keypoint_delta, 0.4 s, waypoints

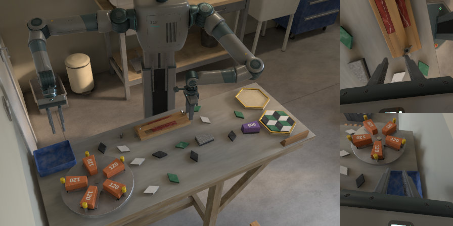R -533 1171 1141, 21 77 -61, -94 0 -34, 36. L 129 1316 1419, 0 100 0, -25 0 97, 52. Base. Camera 2235, 1 68 74, 100 -1 0

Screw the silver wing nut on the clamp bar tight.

R499501499501500500501500500 L464500487489500491512500508 B500500500
